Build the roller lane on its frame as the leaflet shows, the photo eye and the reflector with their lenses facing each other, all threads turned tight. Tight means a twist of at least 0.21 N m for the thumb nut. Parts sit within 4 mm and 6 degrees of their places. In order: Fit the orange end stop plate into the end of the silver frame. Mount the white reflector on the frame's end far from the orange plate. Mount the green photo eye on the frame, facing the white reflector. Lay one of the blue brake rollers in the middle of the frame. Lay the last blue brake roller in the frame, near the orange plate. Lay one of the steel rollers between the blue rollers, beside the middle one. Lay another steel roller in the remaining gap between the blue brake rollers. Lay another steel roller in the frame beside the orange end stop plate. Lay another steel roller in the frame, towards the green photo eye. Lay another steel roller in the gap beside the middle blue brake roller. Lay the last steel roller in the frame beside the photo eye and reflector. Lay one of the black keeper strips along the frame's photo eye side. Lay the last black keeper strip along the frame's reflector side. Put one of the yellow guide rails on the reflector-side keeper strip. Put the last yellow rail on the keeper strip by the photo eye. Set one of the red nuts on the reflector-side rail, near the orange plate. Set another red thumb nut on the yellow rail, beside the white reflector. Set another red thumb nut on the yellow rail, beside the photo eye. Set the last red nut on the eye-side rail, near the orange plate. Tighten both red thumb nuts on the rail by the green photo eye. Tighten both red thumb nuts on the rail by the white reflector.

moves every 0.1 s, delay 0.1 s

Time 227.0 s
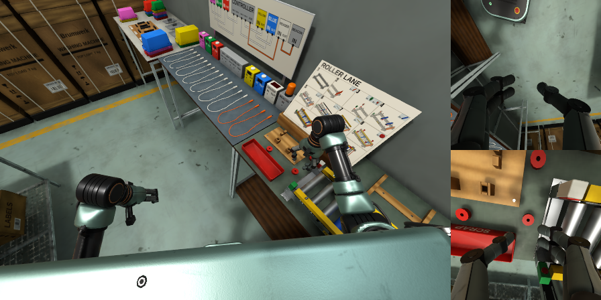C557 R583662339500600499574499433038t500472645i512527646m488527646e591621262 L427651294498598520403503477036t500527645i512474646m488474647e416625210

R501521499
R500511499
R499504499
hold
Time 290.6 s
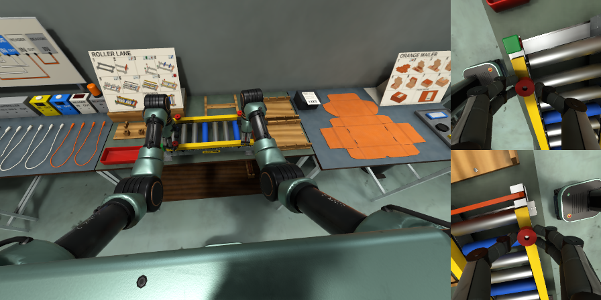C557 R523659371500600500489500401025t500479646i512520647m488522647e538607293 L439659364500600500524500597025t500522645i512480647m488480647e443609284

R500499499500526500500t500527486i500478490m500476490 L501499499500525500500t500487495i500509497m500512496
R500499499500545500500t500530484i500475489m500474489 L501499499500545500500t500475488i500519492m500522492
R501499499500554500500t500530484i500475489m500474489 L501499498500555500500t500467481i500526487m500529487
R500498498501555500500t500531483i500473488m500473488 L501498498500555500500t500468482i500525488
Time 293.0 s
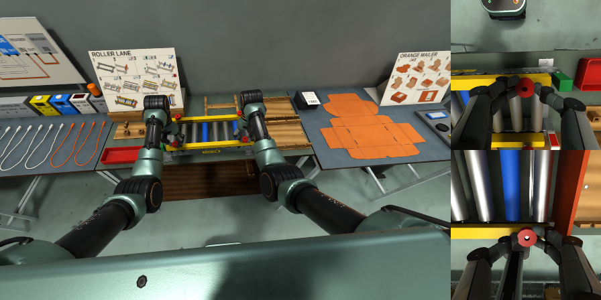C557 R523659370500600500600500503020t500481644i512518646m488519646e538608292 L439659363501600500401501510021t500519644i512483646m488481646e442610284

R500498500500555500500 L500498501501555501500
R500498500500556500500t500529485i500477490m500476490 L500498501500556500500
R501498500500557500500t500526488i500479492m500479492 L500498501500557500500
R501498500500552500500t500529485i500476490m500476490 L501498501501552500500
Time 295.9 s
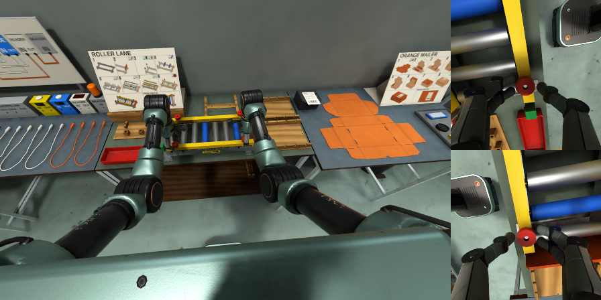C557 R523659370500600500492500600035t500474645i512526647m488526647e538608292 L439659363500600500497500400035t500527646i512475647m488475647e443610284

R501499499500445500500 L501499499500445501500
R501499499500445500500 L501499499500444501500
R501499499500446500500 L501499499501445500500
R501499499500444500500 L501498499501444500500
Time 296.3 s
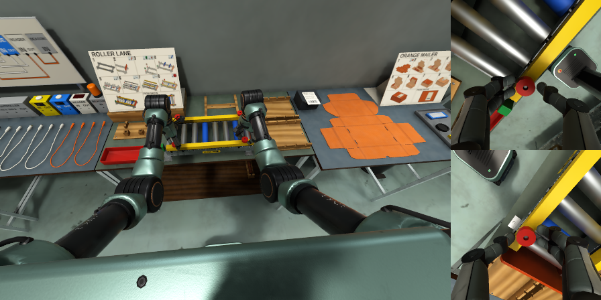C557 R523659370500600500422500563035t500474645i512526647m488526647e538608292 L440659363500600499570500429035t500527646i512475647m488475647e443610284

R500499500500444500500 L500499499500444500500
R500498500500445500500 L500499500500444500500
R500499499500444500500 L500499500500444500500
R500499499500445500500 L500498500500445500500
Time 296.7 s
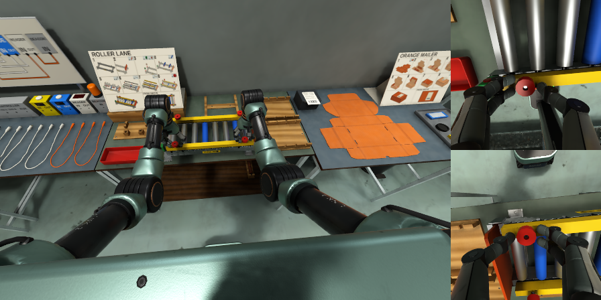C557 R524659371500600500401500486035t500474645i512526647m488526647e538608292 L440659363500600500600500504035t500527646i512475647m488475647e443610284

R500499499500445500500 L500498499500444500500
R500498499500450500500 L500499499500449500500
R500499499500467500500 L500499498500467500500
hold
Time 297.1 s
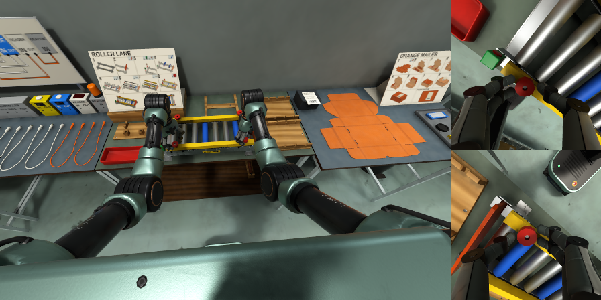C557 R523659371500600500439500420035t500474645i512526647m488526647e538608292 L440659364500600500568500574035t500527646i512475647m488475647e443609284

L500499499
hold
hold
R500499498500502500500t500503501i500495500m500495500 L500499498500502500500t500495500i500505500m500505500
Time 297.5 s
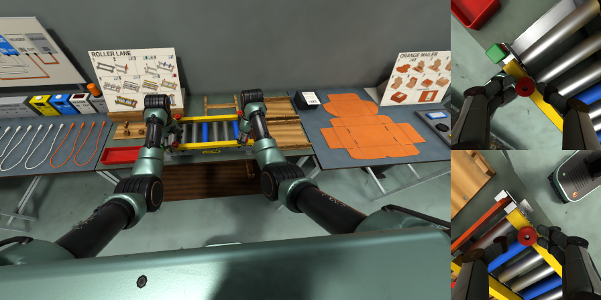C557 R523659371500600500449500414035t500474645i512526647m488526647e539607292 L440659364500600500559500581035t500527646i512475647m488475647e443609284

R500499498500504500500t500504501m500494500 L500499498500504500500i500506500m500506500
R500499498500505500500i500495500 L500499499500505500500t500495500
R500499499500505500500t500506500i500494500m500494500 L501499499500505500500i500506500m500505500
R501499499500504500500t500504499i500497499m500497499 L501499499500504500500t500490496i500507497m500507497
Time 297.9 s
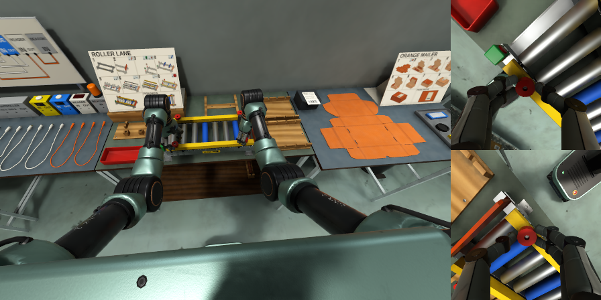C557 R523659371500600500445500417028t500477646i512522647m488521647e538607292 L440659364501600500563500578026t500523646i512479647m488479647e442609284

R501499499500507500500t500514494i500489496m500490496 L501499499501508500500t500477490i500517493m500517493
R501499499500523500500t500522490i500482493m500484493 L501499499501524500500t500467482i500525488m500526488
R501498499501540500500t500522490i500482493m500484493 L500498498500540500500i500525488
R501498498501549500500t500522490i500481493m500483494 L500498498500549500500t500468482i500526488m500526488
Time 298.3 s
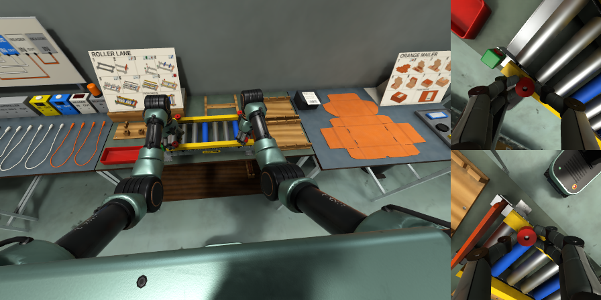C557 R524659371500600499431500428021t500480645i512520646m488518646e539607292 L440659364500600500576500565021t500520645i512481646m488482646e443610284

R500498498500551500500 L500498498500551500500
R500498498500550500500t500525487i500478491m500481492 L500497498501551500500
R500498498500550500500t500522490i500481493m500484494 L499497498501551500500
R500498498500551500500 L499498498500552500500
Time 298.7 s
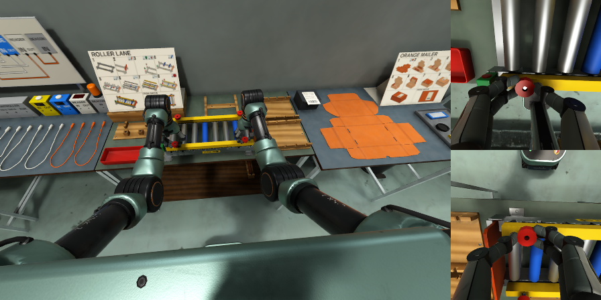C557 R523659370500600500400500491021t500481645i512520646m488517646e538608292 L440659363500600500600500498020t500519644i512482646m488482646e443610284

R500498498500551500500 L499498498500551500500
R499498498500550499500 L499497498500550500500
R499498498500551499500 L498498498500551500500
R499498498500550500500 L498498498500551500500
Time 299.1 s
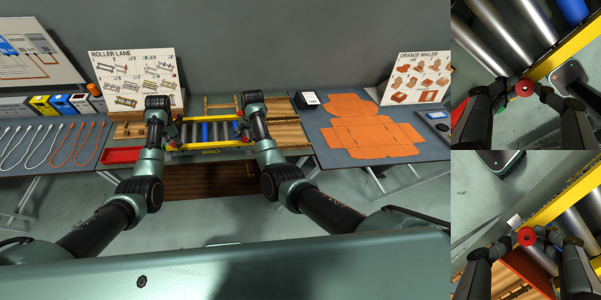C557 R524659370500600500422500562021t500481645i512520646m488517646e538608292 L440659363500600500571500430020t500519644i512482646m488482646e443610283

R499498498500550500500t500525487i500478491m500481492 L498497499500550500500
R499498499500550500500t500524489i500480492m500483493 L498498499500551500500
R498498499500551500500t500522490m500484494 L498498499500552500500
R498498499500550500500t500524489m500483493 L498497499500551500500
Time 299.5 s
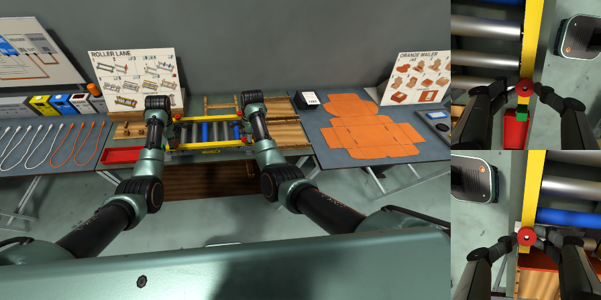C557 R523659370500600499484501599020t500481645i512520646m488517646e538608292 L440659363500600500504500400020t500519644i512482646m488482646e443610283

R498498500500547500500t500527486i500477490m500480491 L498498500500548500500
R499498500500530500500t500530484i500475489m500478490 L498498500500530500500
Rt500531482i500474488m500477489 L498497500500511500500
R499498500501502500500
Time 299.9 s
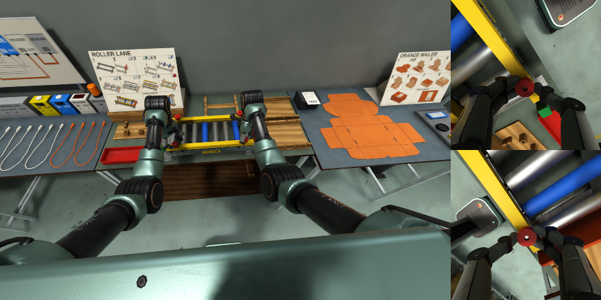C557 R523659370500600499544501590020t500481645i512519646m488517646e538608292 L439659363500600500444500417020t500519644i512482646m488482646e442610284

L499497500500500500500
hold
R499497500500503500500 L499498500500503500500
R499497500500521500500 L498498500500521500500
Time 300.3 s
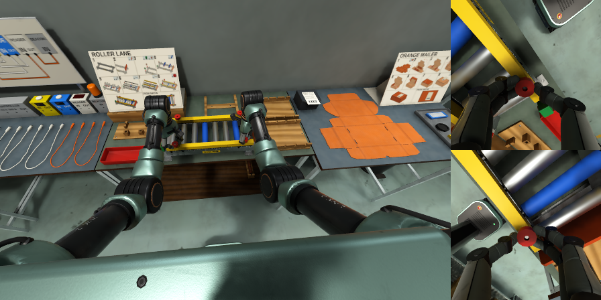C557 R523659370500600500546500589020t500481644i512519646m488517645e538608292 L439659363500600500443500418020t500519644i512482646m488482646e442610284

R499498500500537500500 L498497500500537500500
R499497500500529500500 L498497500500528500500
R499497500 L499498500501511500500
hold
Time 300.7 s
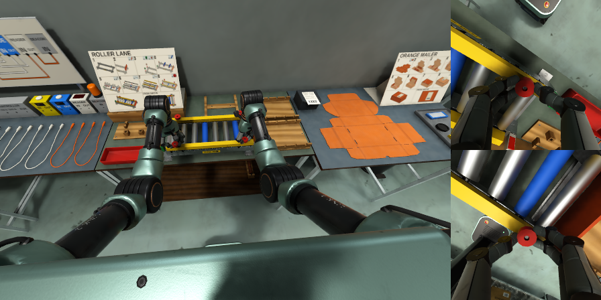C557 R523659370500600500575500567020t500481644i512519646m488517645e538608292 L439659363500600499417500444020t500519644i512482646m488482646e442610284

hold
R499498501500521500500 L499497500500521500500
R499498501500539500500 L499497500500538500500
R499497501500530500500 L499498500500529500500
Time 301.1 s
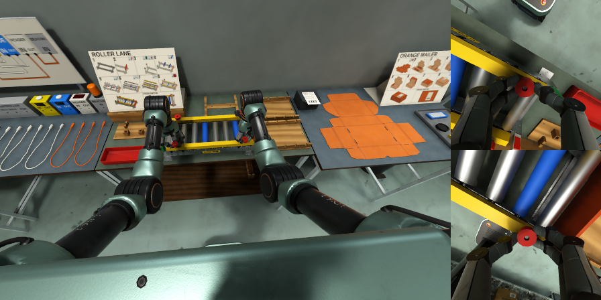C557 R523659370500600500583500556020t500481644i512519646m488517645e538608292 L439659363500600500410500456020t500519644i512482646m488482646e442610284

R499497500501512500500 L499498500500512501500
hold
hold
R500498501500522500500 L499498500500521500500
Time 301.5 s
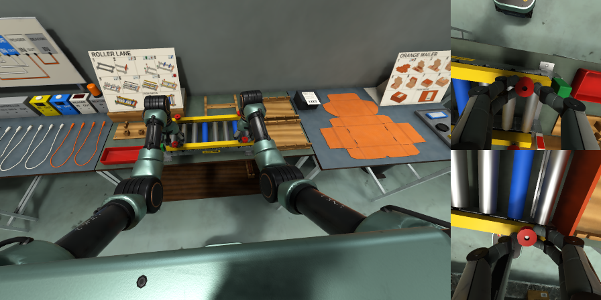C557 R523659370500600500595500533020t500481644i512519646m488517646e538608292 L439659363500600500402500481020t500519644i512482646m488482646e442610284

R500498501500540500500 L499498500500539500500
R500497501500531500500 L499498500500531500500
R500497501500512500500 L500498499500512500500
hold
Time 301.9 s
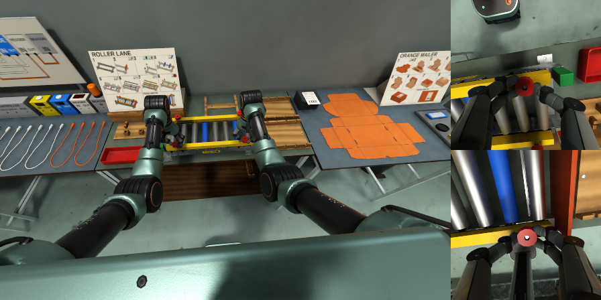C557 R523659370500600499600500497020t500481644i512519646m488518646e538608292 L439659364500600500401500516020t500518644i512481646m488483646e442610284

hold
Lt500470484i500528487
hold
Rt500516493i500486495m500487495 Lt500484494i500515495m500513495
R500498499t500501500i500499500m500499500 Lt500499500i500500501m500501500
R500498499500500500500t500499500i500501500m500501500 L500498499500500500500t500501500i500499500m500499500
R500499499t500498500i500503500m500502500 L500499499t500502500i500498500m500497500
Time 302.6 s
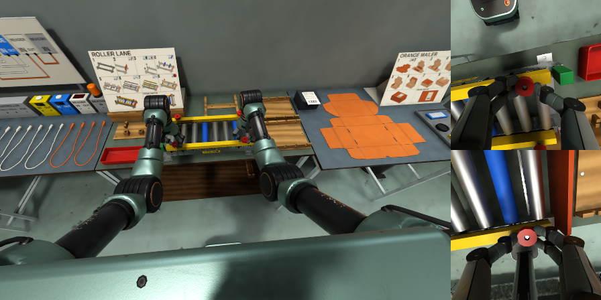C557 R523659370500600499600500496022t500481644i512520646m488518646e538608292 L439659363500600500402500517021t500519644i512480646m488482646e442610284

Rt500497500i500503500m500503500 Lt500503499i500497499m500496499
hold
R501493498500497500500t500498500i500502500m500502500 L500494498500497500500
R501484498500492500500i500501500 L500484498500492500500t500499500m500499500
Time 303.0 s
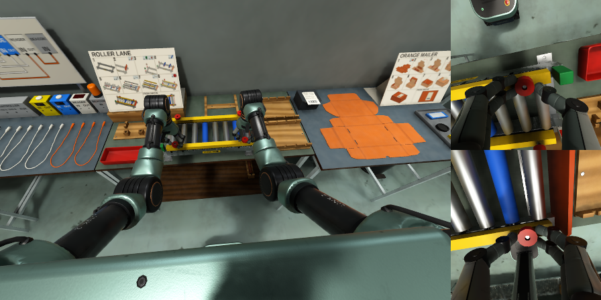C557 R523659370500600499600500496028t500477645i512523646m488522646e538607292 L439659364500600500401500517028t500523644i512477646m488479646e442610284

R500482498500483500500t500498500m500502500 L500482499500483500500t500499500
R500488499500472501500i500501500m500502500 L501489499500472500500t500500501i500499500m500498500
R500495499500465501500t500498500m500502500 L501495499500465500500t500503501m500497501
R501497499500463500500 L501497499500463500500
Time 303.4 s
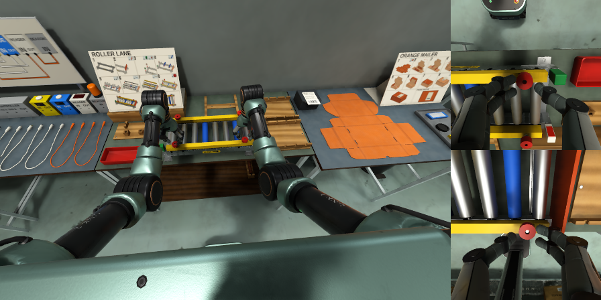C557 R523654370500600499598500520031t500475645i512524646m488524646e538607293 L439654364500600500400500492029t500522644i512476646m488478646e442609285

R501497499500463500500 L500497499500464500500t500503501
R500497499500463500500t500499500m500501500 L500498498500463500500
R500497498500463500500 L500497498500463500500
R500497498500463501500 L500497498500463500500
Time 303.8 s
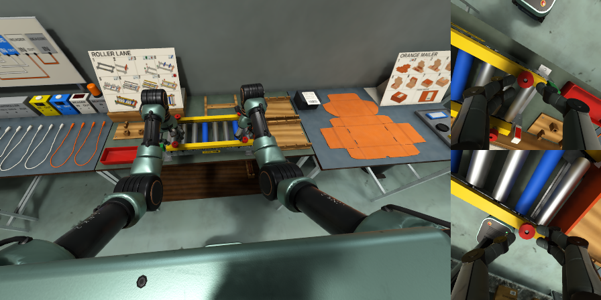C557 R523653370500600499573500568034t500474645i512525646m488525646e537607293 L439653363500600500418500442033t500526645i512475646m488475646e442609285

R501497499500464501500 L500497499500464500500
R501497499500464500500 L501497500500464500500
R501497499500463500500 L501497500500463500500
R500497500500463500500 L501498499500463500500i500499500
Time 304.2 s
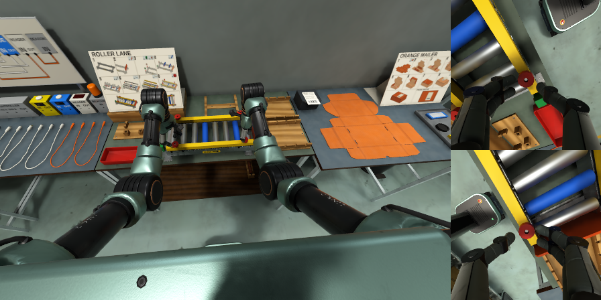C557 R523652370500600499528501596034t500474645i512525646m488525646e537607293 L439653364500600500460500408034t500526645i512475646m488475646e442609285

R500497500500464500500t500500501 L500498499500464500500
R500498499500463501500 L500497499500463500500
R501498499500463501500 L500497500500463500500
R501498500500463500500 L501497500500463500500
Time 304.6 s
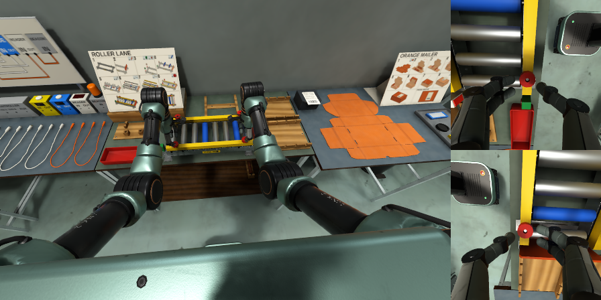C557 R523652371500600499474501596035t500474645i512525646m488525646e537606293 L439652364500600500514500401034t500526645i512475646m488475646e443608285

R501498500500464500500 L501498500500464500500
R501498500500463500500 L501498500500463500500
R501498500500463500500 L500498500500463500500
R501498500500463500500 L501497500500463500500
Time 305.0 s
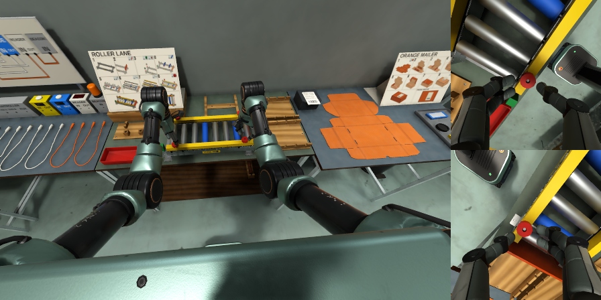C557 R523651371500600499427501569034t500474646i512525646m488525646e538606294 L439652364500600500563499422034t500526645i512474646m488475646e442608286

R501498500500463500500 L501498500500464500500
R501498501500463501500 L501498500500464500500
R501498501500463501500 L500498500500463500500
R501498500500464500500 L500498501500464501500
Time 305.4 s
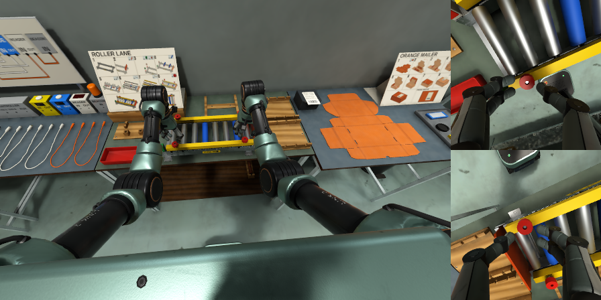C557 R523651372500600499402500520034t500474646i512525646m488525646e538605294 L440651365501600500594499466034t500526645i512474646m488475646e443607287

R500498500501463500500 L501499501500463501500
R500498500500463500500 L501499500501464500500
R501499500500462500500 L501498500501463500500
R501499501500463500500 L501498500500463500500
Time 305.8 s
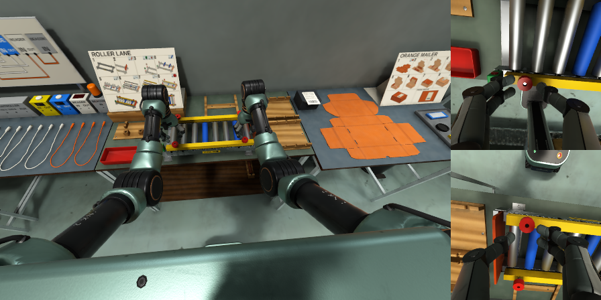C557 R523651372500600500406500467034t500474646i512525646m488525646e538605295 L440651366500600500598500519034t500526645i512474646m488475646e443607287

R501499500500463501500 L501498500500463500500
R501498500500463501500 L501499500500463500500
R501499500501464500500 L501499501500463500500
R500499501501463500500 L501498501500463500500
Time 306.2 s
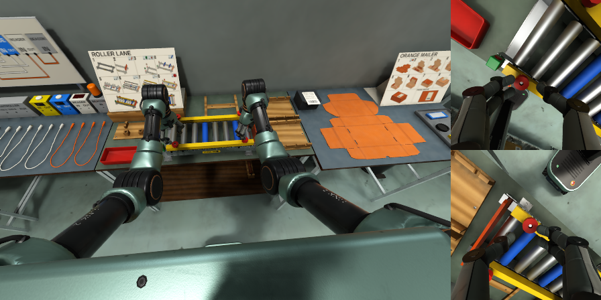C557 R524651373500600499437499423034t500474646i512525646m488525646e539604296 L440651366500600500574500567034t500526645i512474646m488475646e443606287

R500498501500463500500 L500498501500464500500
R502498503500465500500 L501498502500465500500
R502498503500474500500 L501498502500473500500
R501498501500487500500 L501498501
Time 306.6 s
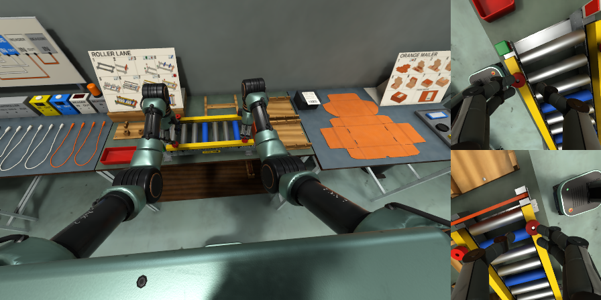C557 R524650374500600500485500401034t500474646i512525646m488525646e539603297 L440650368500600500529500596034t500526645i512474646m488475646e443605289

L501499499500497500500
hold
hold
hold
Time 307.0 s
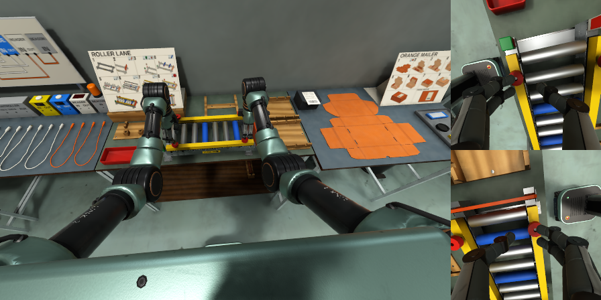C557 R524650375500600500497500400034t500474646i512525646m488525646e539603297 L440650368500600500518500598034t500526645i512474646m488475646e443604289

L500499499
R500499498
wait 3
B503500500
B512500500
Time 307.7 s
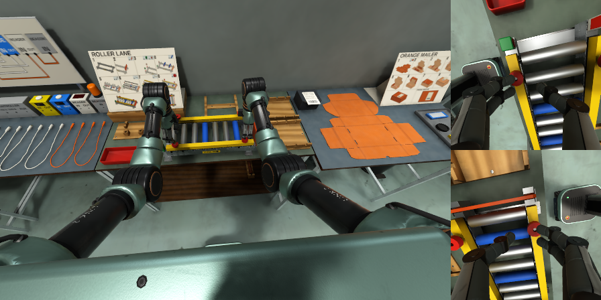C557 R524650375500600500496500400034t500474646i512525646m488525646e539603297 L440650368500600500518500598034t500526645i512474646m488475646e443604289

B524500501
B536500501
B544501502
B549501502
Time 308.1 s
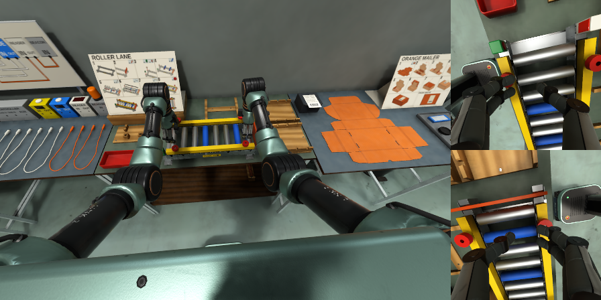C556 R524650376500600500496500400034t500474646i512525646m488525646e539603300 L440650370500600500518500598034t500526645i512474646m488475646e442604292

R500500500 B550500502
B547500501
B540501501
B532501501
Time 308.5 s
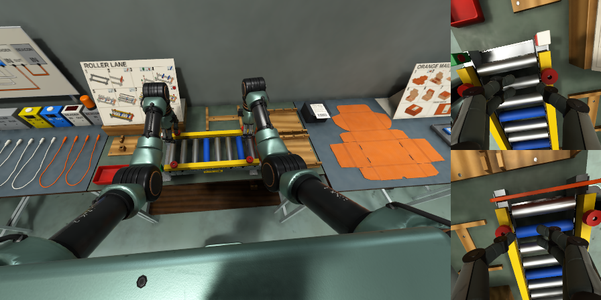C557 R524651374500600499496499400034t500474646i512525646m488525646e539603295 L440651368500600499518501598034t500526645i512474646m488475646e443604287

B520500501
hold
hold
hold
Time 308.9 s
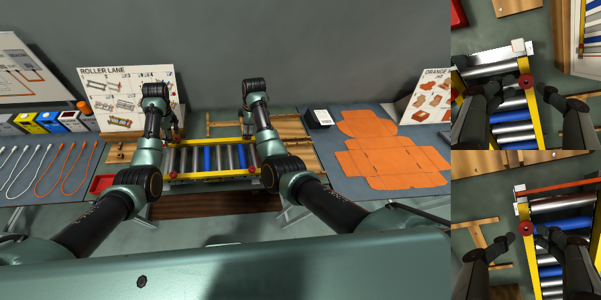C557 R524651374500600499496499400034t500474646i512525646m488525646e539603295 L441651367500600499518500598034t500526645i512474646m488475646e443605287

hold
hold
hold
hold
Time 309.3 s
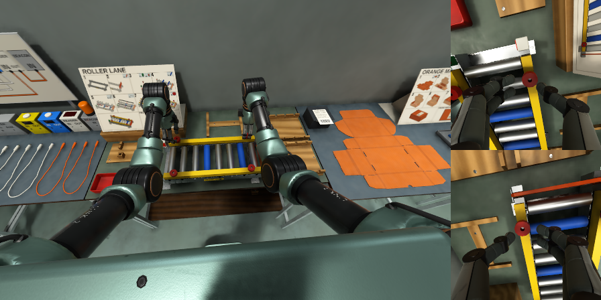C557 R524650375500600500496500400034t500474646i512525646m488525646e539603298 L440650369500600500518500598034t500526645i512474646m488475646e443604290

hold
hold
hold
hold
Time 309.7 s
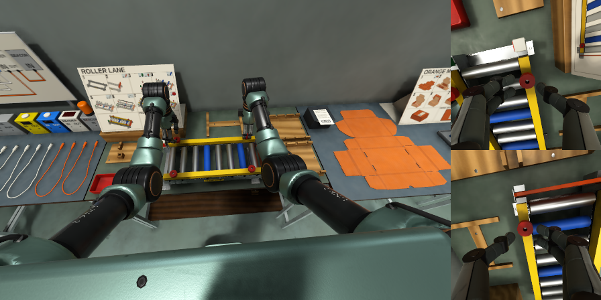C557 R524650375500600500496500400034t500474646i512525646m488525646e539603297 L440650368500600500518500598034t500526645i512474646m488475646e443604289

hold
hold
hold
hold
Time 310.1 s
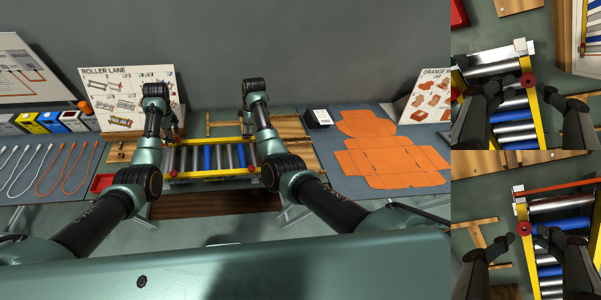C557 R524650375500600500496500400034t500474646i512525646m488525646e539603297 L440650368500600500518500598034t500526645i512474646m488475646e443604289

R502505500 L501505501
R503513502 L503512503501501500500
R502516502 L503516503
R501514501 L501515501
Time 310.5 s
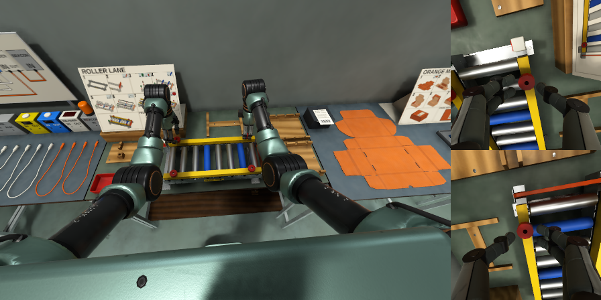C557 R525653376500600500496500400034t500474646i512525646m488525646e540603298 L441653369500600500519500598034t500526645i512474646m488475646e443604290

R500508499 L500508499
R500502498 L500502497
hold
hold
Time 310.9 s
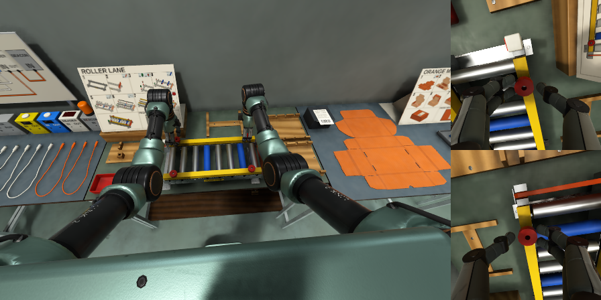C557 R525657376500600500496500400034t500474646i512525646m488525646e540603297 L441658369500600500519500598034t500526645i512474646m488475646e443604289

R501499499501501500500t500505500i500496500m500497500 L500499499500502500500t500496500i500503500m500504500
R501499499500503500500i500495500m500496500 L500499499500504500500t500495500i500509500m500505500
R500499499500505500500t500506500 L500499499500505500500i500504500
R500499499500505500500t500505500i500495500m500496500 L500499499500505500500t500495500i500504500m500505500
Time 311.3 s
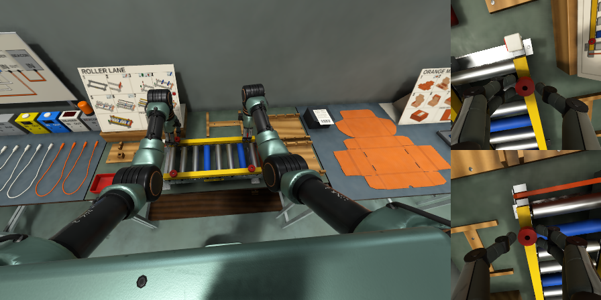C557 R525657376500600500494500400029t500477646i512523646m488524646e540603297 L441658370500600500522500598029t500523645i512477646m488477646e443604289

R500499498500505500500t500504500i500501500m500496500 L500498499500504500500t500499500i500501500m500501500
R500499498500508500500t500501500 L500499499500508500500t500488495i500511497m500509497
R500500498500525500500t500508497i500494498m500496499 L500499499500526500500t500475488i500521492m500519492
R501500498500544500500t500521491i500483495m500486495 L501499498500544500500t500467481i500527488m500526488
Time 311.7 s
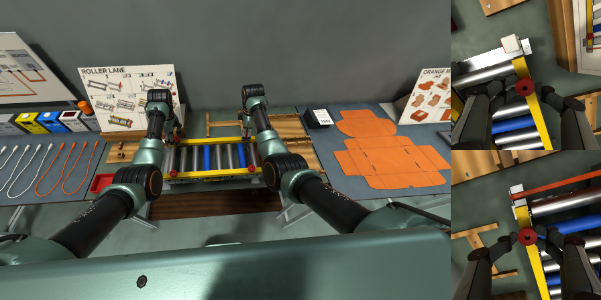C557 R525657376500600500485500401025t500479646i512522647m488521647e540603298 L441658370500600500530500595024t500521645i512479646m488480647e443604290

R501499498500553500500t500527487i500479493m500481493 L501498498501553500500t500469483
R501499497500556500500 L500498498501555500500t500469483m500526489
R501499497500556500500t500526487i500480492m500481492 L500498498500556500500i500525489
R500498497500556500500t500528486i500479492m500480492 L500498498500556500500
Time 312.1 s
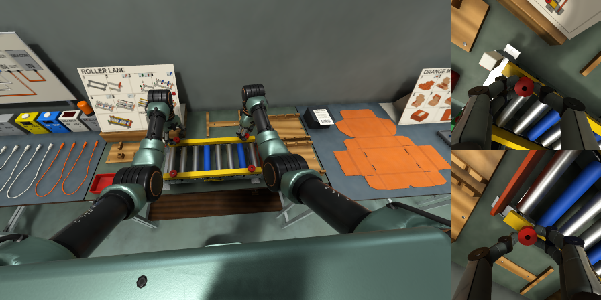C557 R525658376500600500424500435022t500481645i512520646m488520646e540603297 L441658369500600500585500552020t500518644i512482646m488481646e443604289

R500498497500555500500t500531483i500476490m500477490 L500498498501555500500
R499498497500556500500t500534481i500473489m500475489 L499498498501556500500
R499498497500555500500 L499498498500556500500
R498498498500555500500i500473488 L499498498500555500500
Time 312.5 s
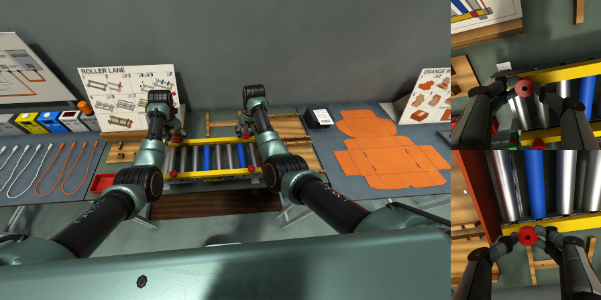C557 R525658375500600500401500512021t500481645i512520646m488519646e540603297 L441658369500600500596500472020t500518644i512482646m488482646e443605289

R498498498500556500500 L499498498500556500500
R498498498500556500500 L499498499500556499500
R498498499500556499500 L499498499500556499500
R498498499500556499500 L499498499500556500500
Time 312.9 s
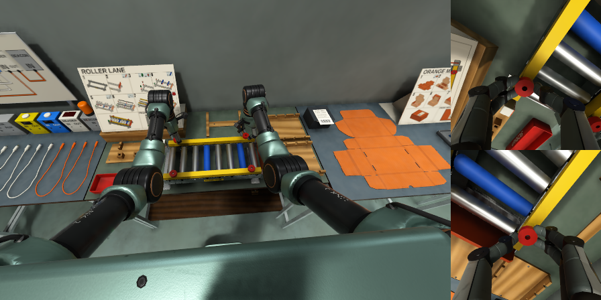C557 R525658375500600499441500581021t500481645i512520646m488519646e540604297 L441658369500600500546500411020t500519644i512482646m488482646e443605289

R498498500501556500500 L499498499500556500500
R498498500501555500500 L499498499500555500500
R498498501501556500500 L499498500500556500500
R499498501500556500500 L499498500500556500500
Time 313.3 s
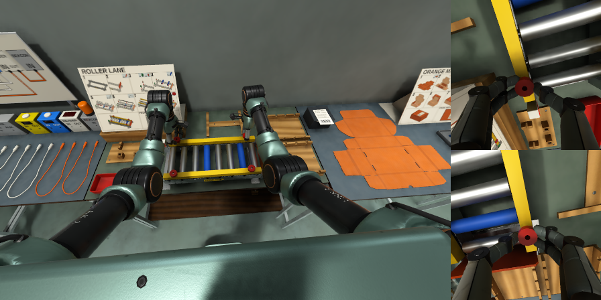C557 R525658375500600499518501598021t500481645i512520646m488519646e540604297 L441658369500600500466500406020t500518644i512482646m488482646e443605289

R499498501500556500500 L499498500500556500500
R499498502501556500500 L500498500500556500500
R500498502501556500500 L500498500500556500500
R500498501501556500500 L500498500500556500500
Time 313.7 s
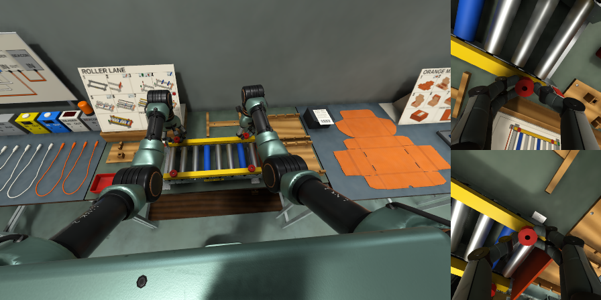C557 R524658375500600499584500554021t500481645i512520646m488519646e540603297 L441658369500600500408500460020t500518644i512482646m488482646e443604289

R501498501500556500500 L500498500500556501500
R501498501500556500500 L500498500500556501500
R502498501500555500500 L501498500500555500500
R502498501500557499500 L501498499500557500500
